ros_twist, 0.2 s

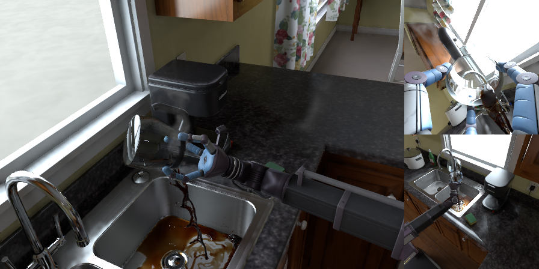R 10 825 1194, -51 68 53, -4 59 -80, 91, tips 0 -49 146, 48 31 147, -49 26 147. Camera -589 401 1705, 73 41 -55, 46 -89 -6

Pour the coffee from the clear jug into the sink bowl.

twist: {linear: {x: 0.000, y: 0.000, z: 0.000}, angular: {x: 0.00, y: 0.00, z: 0.00}}
gripper: {position: 0.077}
thumb: {thumb_x: 0.000, thumb_y: 0.000, thumb_z: 0.000}
index: {index_x: 0.000, index_y: 0.000, index_z: 0.000}
middle: {middle_x: 0.000, middle_y: 0.000, middle_z: 0.000}
